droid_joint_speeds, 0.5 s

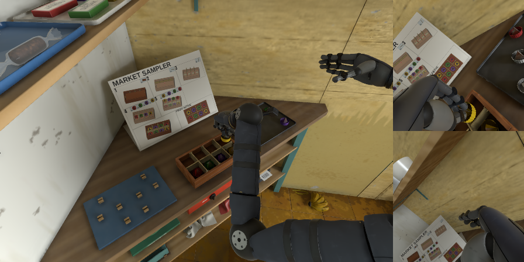R joints 70 27 -58 138 14 -90 145, 490 18 368, 51 84 -19, 85 -53 0, 96, tips 15 -12 123, 21 106 124, 4 106 125, -13 107 122, -28 104 102. L joints 38 37 -23 105 32 -86 20, 603 276 107, 8 7 -99, -99 10 -8, 0, tips 15 -41 124, 24 -54 126, 6 -53 125, -10 -41 61, -22 -40 55. Torso joints 659. Camera 125 591 693, 65 -26 -71, -41 -91 -3

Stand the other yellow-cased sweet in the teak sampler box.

[0.00, 0.00, 0.00, 0.00, 0.00, 0.00, 0.00, 0.00, 0.000, 0.000, 0.000, 0.000, 0.000, 0.000, 0.000, 0.000, 0.000, 0.000, 0.000, 0.000, 0.000, 0.000, 0.000, -0.22, 0.29, 0.30, -0.10, -0.01, 0.14, 0.07, 1.00, 0.000, 0.000, 0.000, 0.000, 0.000, 0.000, 0.000, 0.000, 0.000, 0.000, 0.000, 0.000, 0.000, 0.000, 0.000, 0.000]
